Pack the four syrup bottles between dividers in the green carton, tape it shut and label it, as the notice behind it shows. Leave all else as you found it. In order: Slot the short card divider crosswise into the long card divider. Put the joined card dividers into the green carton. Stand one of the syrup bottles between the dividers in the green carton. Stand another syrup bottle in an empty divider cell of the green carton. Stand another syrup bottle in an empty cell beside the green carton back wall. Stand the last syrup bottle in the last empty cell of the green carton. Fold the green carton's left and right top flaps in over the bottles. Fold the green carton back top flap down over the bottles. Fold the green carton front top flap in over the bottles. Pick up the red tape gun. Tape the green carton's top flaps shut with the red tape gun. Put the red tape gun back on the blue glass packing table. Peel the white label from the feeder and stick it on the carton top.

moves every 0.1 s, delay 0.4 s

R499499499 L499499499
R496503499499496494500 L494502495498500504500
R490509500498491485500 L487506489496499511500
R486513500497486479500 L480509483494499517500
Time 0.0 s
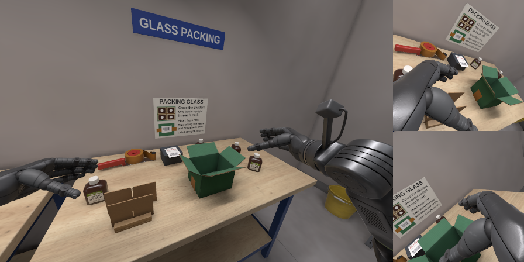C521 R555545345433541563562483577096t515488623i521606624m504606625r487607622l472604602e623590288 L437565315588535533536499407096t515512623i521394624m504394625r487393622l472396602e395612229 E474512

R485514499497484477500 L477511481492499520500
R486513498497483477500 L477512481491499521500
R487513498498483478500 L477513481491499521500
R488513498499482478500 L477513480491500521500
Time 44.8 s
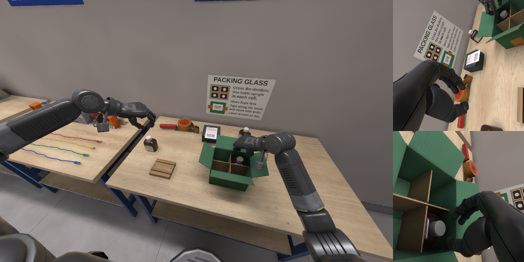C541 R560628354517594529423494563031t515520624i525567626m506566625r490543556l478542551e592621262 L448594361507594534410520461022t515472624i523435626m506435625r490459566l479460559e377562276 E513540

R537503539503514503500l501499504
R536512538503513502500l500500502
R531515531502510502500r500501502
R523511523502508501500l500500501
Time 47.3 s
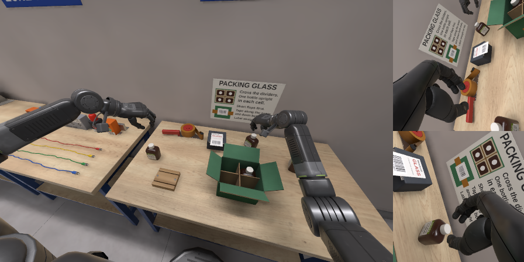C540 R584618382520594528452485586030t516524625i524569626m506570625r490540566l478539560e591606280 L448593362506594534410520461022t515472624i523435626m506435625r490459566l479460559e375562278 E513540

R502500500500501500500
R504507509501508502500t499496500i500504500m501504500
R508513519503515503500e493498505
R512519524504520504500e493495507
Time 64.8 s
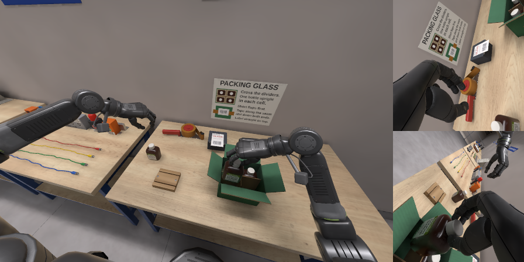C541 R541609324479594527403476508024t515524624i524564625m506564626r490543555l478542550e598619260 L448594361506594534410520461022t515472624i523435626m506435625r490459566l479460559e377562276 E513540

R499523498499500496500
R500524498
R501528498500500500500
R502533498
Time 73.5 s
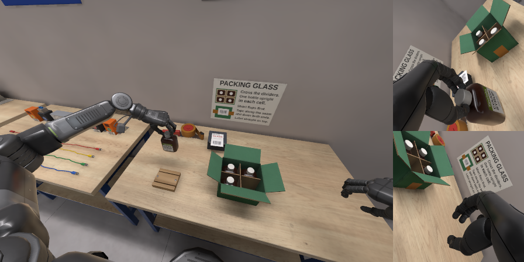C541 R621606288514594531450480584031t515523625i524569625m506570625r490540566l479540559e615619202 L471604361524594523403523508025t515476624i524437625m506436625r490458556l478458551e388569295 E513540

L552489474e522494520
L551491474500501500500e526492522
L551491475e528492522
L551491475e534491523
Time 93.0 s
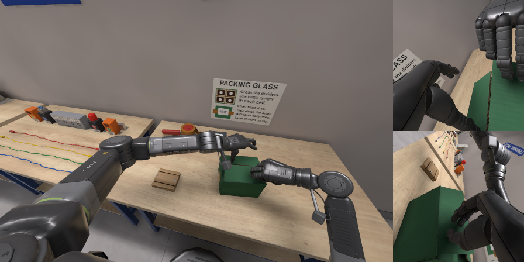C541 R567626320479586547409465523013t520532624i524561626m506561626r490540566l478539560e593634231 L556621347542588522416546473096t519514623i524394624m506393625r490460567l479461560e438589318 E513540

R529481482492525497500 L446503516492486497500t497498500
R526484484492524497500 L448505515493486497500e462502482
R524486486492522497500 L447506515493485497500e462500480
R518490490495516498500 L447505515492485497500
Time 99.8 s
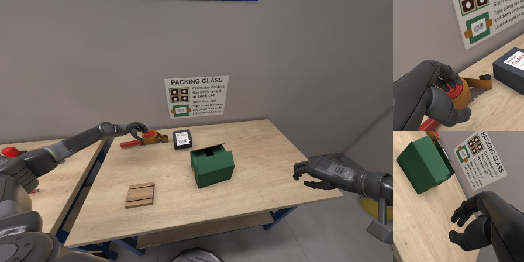C541 R592606305509594533437480575013t515532624i524561626m506561626r490540566l478539560e610625226 L422637393542589517491523403047t515483624i521422626m504420625r488421622l473419609e385581287 E513540

L478507509491483497500
L489503504
L497501501499497500500
L501499499
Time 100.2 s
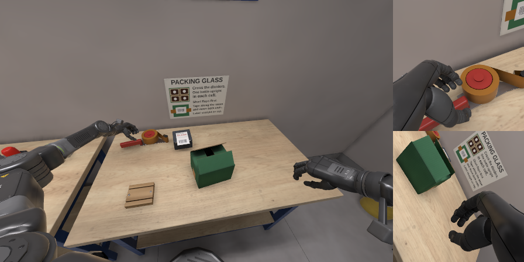C541 R592606305509594532437480575013t515532624i524561626m506561626r490540566l478539560e610625226 L405643399543589516518508402046t515484624i521422626m504422625r488422622l472421609e390581293 E513540

hold
hold
hold
hold
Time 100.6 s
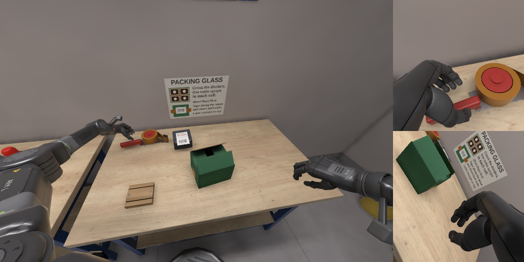C541 R592606305509594532437480575013t515532624i524561626m506561626r490540566l478539560e610625226 L399645402543589515533500406046t515484624i521422626m504422625r488422622l472420609e393581297 E513540

hold
L502498499
hold
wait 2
L501511499
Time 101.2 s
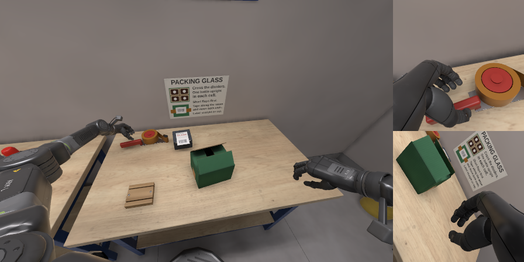C541 R592606305509594532437480575013t515532624i524561626m506561626r490540566l478539560e610625226 L399646402543589515533500406046t515484624i521422626m504422625r488422622l472420609e393581296 E513540

L501523499
L501528499
L500523500
L501520500
L502518499500501501500
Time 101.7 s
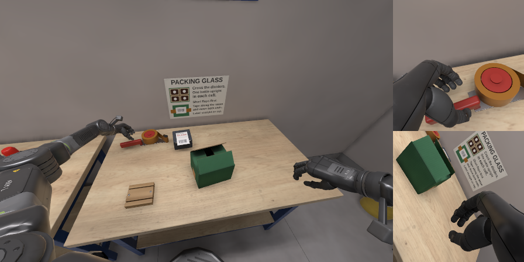C541 R592606305509594532437480575013t515532624i524561626m506561626r490540566l478539560e610625226 L400646402543589515533500406046t515484624i521422626m504422625r488422622l472420609e393582297 E513540

L501511499
hold
hold
hold
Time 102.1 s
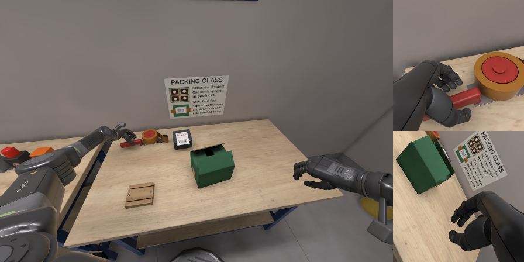C541 R592606305509594532437480575013t515532624i524561626m506561626r490540566l478539560e610625226 L400657402543589515533500406046t515484624i521422626m504422625r488422622l472420609e399589299 E513540

hold
hold
L500497500
hold
hold
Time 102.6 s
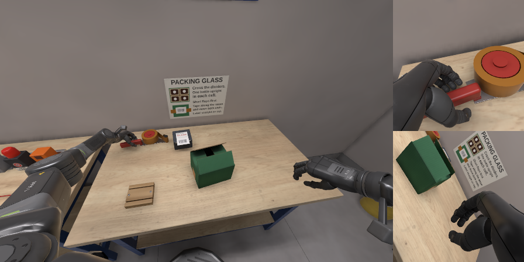C541 R592606305509594532437480575013t515532624i524561626m506561626r490540566l478539560e610625226 L400660402543589515532500405046t515484624i521422626m504422625r488422622l472420609e401591300 E513540

hold
Lt500498500i500503500m500503500r500503500l500504500
Lt500495500i500505500m500505500r500505500l500506500
Li500505500m500505500r500505500l500506500
Lt500496500i500505500m500505500r500505500l500506500
Lt500496500i500506500m500505500r500505500l500506500
Lt500496500i500506500m500505500r500505500l500505500
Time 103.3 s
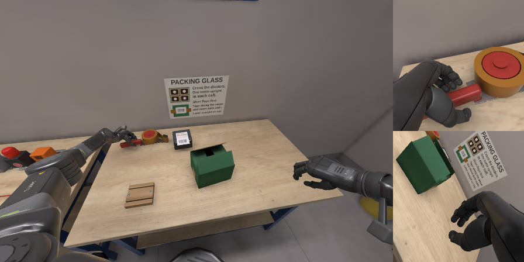C541 R592606305509594532437480575013t515532624i524561626m506561626r490540566l478539560e610625226 L400660402543589515532500405046t515484624i521423626m504423625r488422622l472421609e401591300 E513540

Lt500496500i500506500m500505500r500505500l500505500
Lt500496500i500506500m500505500r500505500l500505500
Lt500496500i500506500m500505500r500505500l500505500
Lt500496500i500506500m500505500r500505500l500505500
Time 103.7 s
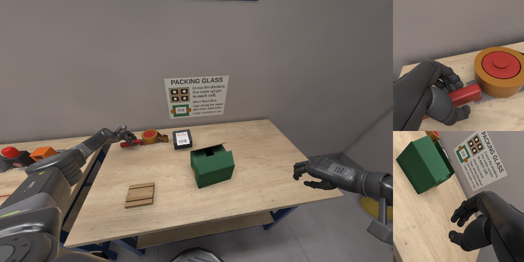C541 R592606305509594532437480575013t515532624i524561626m506561626r490540566l478539560e610625226 L400660402543589515532500405034t515478624i521430626m504430625r488429622l472429609e401591300 E513540

Lt500495500i500501500m500505500r500505500l500505500
Lt499500500m500505500r500505500l500505500
Lt500498499i500504499m500501499r500506500l500505500
Lt501483495i500511497m500504498r500502499
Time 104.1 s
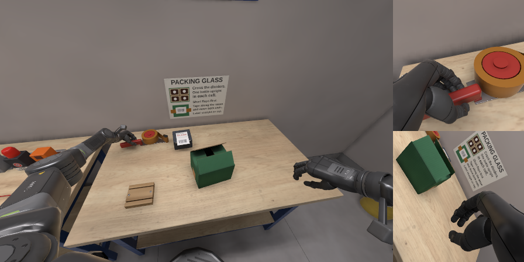C541 R592606305509594532437480575013t515532624i524561626m506561626r490540566l478539560e610625226 L400660402543589515532500405023t515474624i521437626m504436625r488435622l472436609e401591300 E513540

Lt503467487i499518493m500506496r500504499l501502500
Lt505458481i499521491m500510496r500505498l501502500
L501497499500499499500r500505498
L503489494501499496500i498521491r501505498l501503499
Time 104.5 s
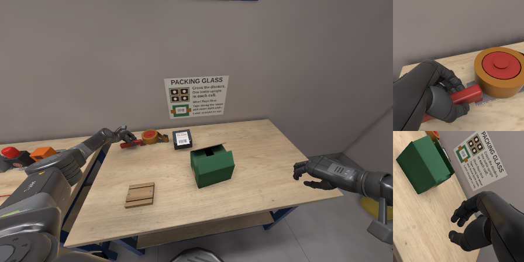C541 R592606305509594532437480575013t515532624i524561626m506561626r490540566l478539560e610625226 L400660402543589515532500405020t515474625i521438626m504440626r488441622l472441609e401591300 E513540

L505479488503500493500
L506472483503500491500i495522490
L506470482504500490500t502461481i497524489m501509496r500503499l499501500e472483477
L507468482504500490500t500462482i495526488
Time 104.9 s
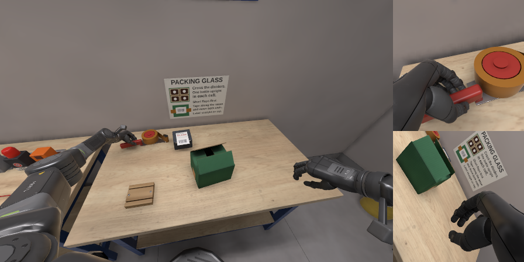C541 R592606305509594532437480575013t515532624i524561626m506561626r490540566l478539560e610625226 L400660402543589515533500405016t516472624i524441625m504441625r487442622l472443609e401591300 E513540

L507469483504500490500r500502499l500501500
L507470484504500489500
L508471484504500489500
L507470483504500489500
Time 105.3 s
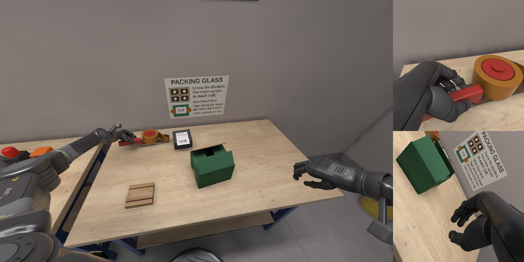C541 R592606305509594532437480575013t515532624i524561626m506561626r490540566l478539560e610625226 L402652396552584518533500406016t519471624i527440626m504441625r488443621l473444609e391586291 E513540

L507471483504500490500
L506473485503500490500t500461482
L507477487503501491500
L505484492
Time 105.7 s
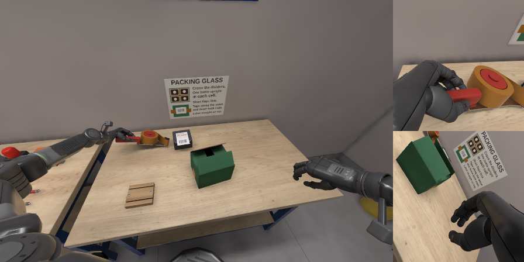C541 R592606305509594532437480575013t515532624i524561626m506561626r490540566l478539560e610625226 L405641390562575522533500406015t518471624i524439626m504441624r488443621l473445609e383580283 E513540

hold
hold
L501497500501500498500
Li495526487
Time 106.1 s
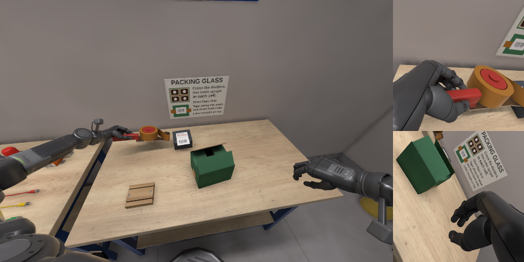C541 R592606305509594532437480575013t515532624i524561626m506561626r490540566l478539560e610625226 L408631384571566525533500406016t517471624i524439626m504441624r488442621l473445609e378575275 E513540

hold
hold
hold
hold
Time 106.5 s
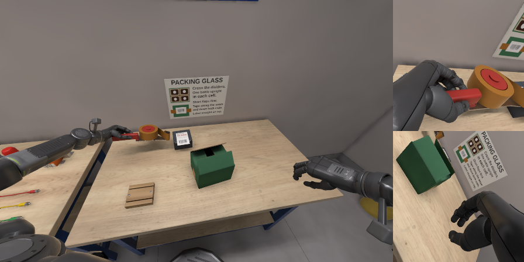C541 R592606305509594532437480575013t515532624i524561626m506561626r490540566l478539560e610625226 L408629384572565525533500405016t517471624i524439626m504441624r488442621l473445609e377575274 E513540

L502499500
hold
hold
hold
Li497527487r501512494l503506497
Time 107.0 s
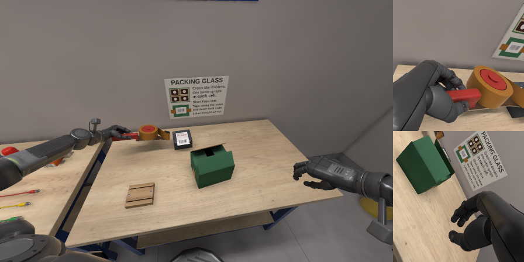C541 R592606305509594532437480575013t515532624i524561626m506561626r490540566l478539560e610625226 L408629383572564525533500405016t516471624i522439626m504441624r488442621l473445609e377575274 E513540

Lr502514493l506512495
Ll505512494
Lm500508497l505511493
Lt499461481m500506498r500507497l505511492
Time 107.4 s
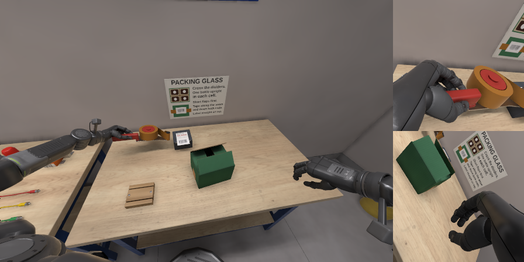C541 R592606305509594532437480575013t515532624i524561626m506561626r490540566l478539560e610625226 L408630384572564525533500405016t516471624i522439626m504441624r488442621l473445609e377575275 E513540

L501497499501500499500t497461482m500504499r500503499l505510492
Lr500502500l505509491
Ll502509490
Lt496460481r500501500l502509490
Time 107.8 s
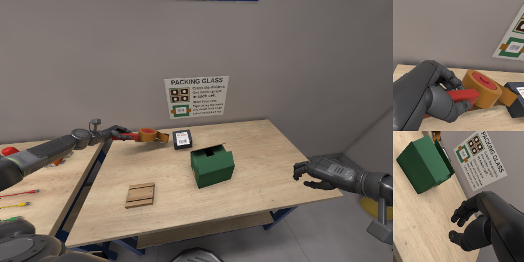C541 R592606305509594532437480575013t515532624i524561626m506561626r490540566l478539560e610625226 L408630383572565525533499405015t519472625i521439626m504444623r489450617l479460601e377575275 E513540

hold
hold
R503504510503504493500t500495500i500505500m500505500 L502482500
R505510520505509486500t500490500i500510500m500511500 L505467500502501500500l503501498
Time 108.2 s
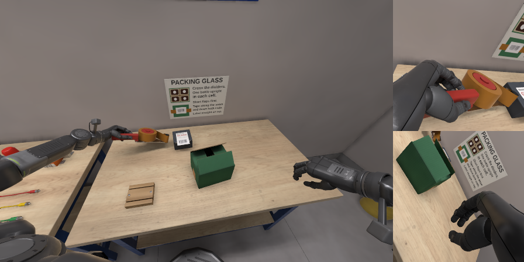C541 R592606305509594532437480575013t515532624i524561626m506561626r490540566l478539560e610625226 L408630383573564525533500405015t519472625i521439626m504444623r488449618l482471591e377575274 E513540

R506513527506512481500t500485500i500515500m500516500 L515457499505505503500
R506514528507512480500t500483500i500517500m500518500 L527459497507510507500
R506514530507512479500t500482500i500518500m500518500 L536461497509513509500l503500499
R507515530507512479500t500481500i500518500m500518500 L539464497510514510500r500503499
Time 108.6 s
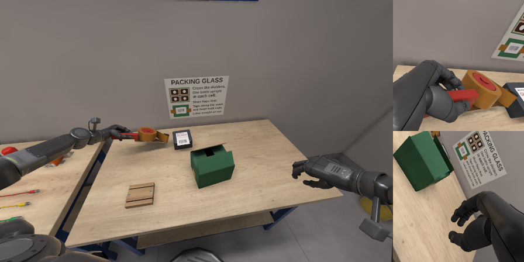C541 R593607307515593534438482577018t515530625i524563626m506563626r490540566l478539560e610625226 L409626383572564525533500405016t518472625i521439626m504443624r488448618l481475588e377574274 E513540

R507514530508513479500t500481500i500517500m500517500e482510512 L539466497510514510500
R507515530508512480500t500482499i500516499m500517500e479512511 L540466496511514510500
R506514528507511481500m500512499 L540466496511514510500
R505511523506509484500i500506498 L541466496511514510500
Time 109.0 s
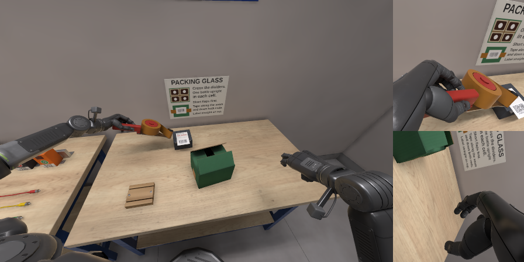C541 R596613319546581536448491585060t515510625i524585626m506585626r490540566l478539560e607626229 L419611383568570521519511402016t518472625i521439626m504443624r488448618l482475588e376569273 E513540

R503506513504506490500i500502499 L541466496510514510500
L541467495510514511500e508500516
Rt500499500 L540469495510514511500e510499519
L541470495511514510500e512500521
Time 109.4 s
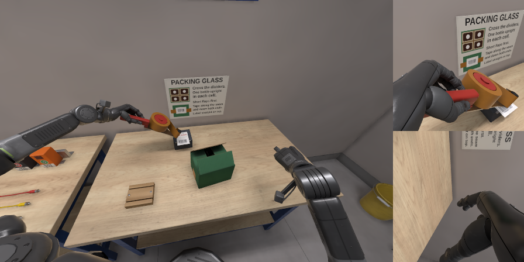C541 R599618331571562534461495592096t515490624i524603625m507604626r490540566l478539560e600630233 L434599381560577519497526403016t518472625i521439626m504443624r488449618l482474588e377568275 E513540

L543472494510515510500e514503522
L544475494510514510500e517501525
L544477495510514510500e519500526
L546480494510514510500e521498527
